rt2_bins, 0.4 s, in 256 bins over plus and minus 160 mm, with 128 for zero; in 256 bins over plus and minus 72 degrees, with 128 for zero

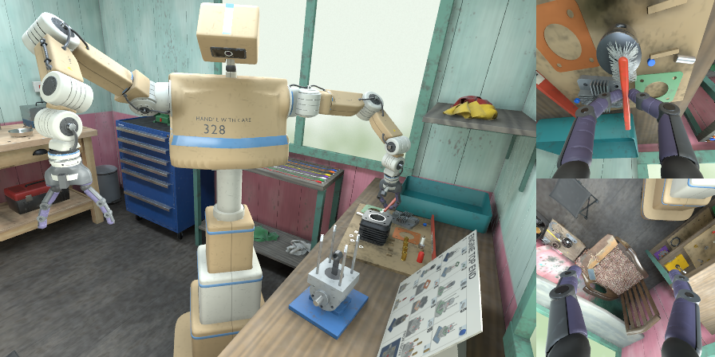R 373 -414 1127, 0 0 -100, 0 100 0, 126, tips 0 -74 146, 0 74 147. L 50 706 938, -18 25 -95, -78 -63 -1, 5, tips 0 11 145, 0 -11 146. Base. Camera 1118 -143 1519, -90 24 -36, 24 97 6

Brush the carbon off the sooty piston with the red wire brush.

0 127 129 129 128 128 128 0 128 128 128 128 128 128 128 134 129 120 122 128 255 128 128 128 128 128 128 128 128 128
